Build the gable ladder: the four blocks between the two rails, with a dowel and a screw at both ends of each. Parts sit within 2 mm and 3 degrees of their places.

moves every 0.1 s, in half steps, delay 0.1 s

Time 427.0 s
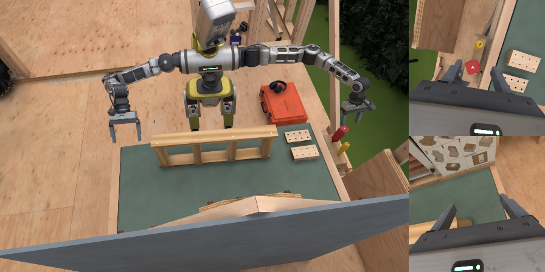C558 R402747390505569428400500493100e368749481 L669784432507593465402500482065e623738510

hold
hold
hold
hold
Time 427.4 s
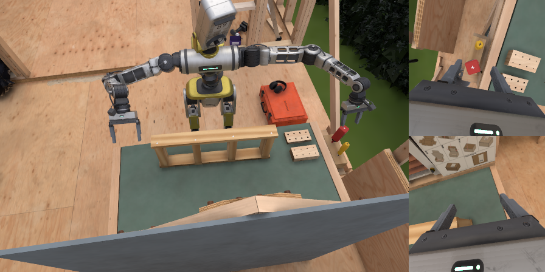C558 R402747390505569428400500493100e368749481 L669784432507593465402500482065e623739510

hold
hold
hold
hold
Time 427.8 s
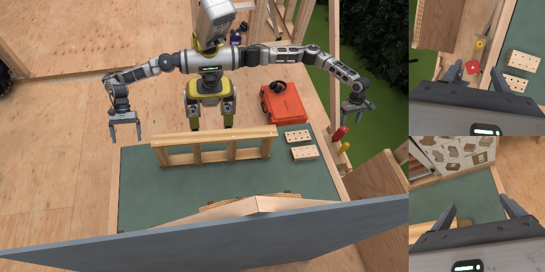C558 R402747390505569428400500493100e368749481 L669784432507593465402500482065e623739510

done
